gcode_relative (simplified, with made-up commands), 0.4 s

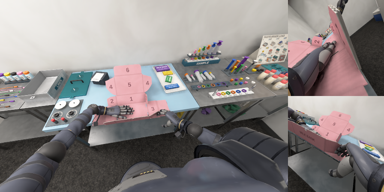R 371 -235 880, 35 42 -84, 91 7 41, 62, tips 15 8 124, 21 86 125, 4 85 125, -12 86 121, -27 88 109. L 520 12 808, -7 -42 -91, 19 89 -42, 30, tips 56 -104 74, 27 -143 97, 4 -153 102, -18 -145 97, -40 -123 85. Base. Head -19 50. Camera 121 -26 1493, 61 -21 -76, -33 -94 0

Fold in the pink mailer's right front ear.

T1 G91 G1 X33.6 Y36.2 Z25.4 A0.5 B14.9 C-4.7 S62.6
T2 G91 G1 X0.0 Y0.0 Z0.0 A0.0 B0.0 C0.0 S14.8
T2 M100 (index) 0.5 -0.3 -0.9
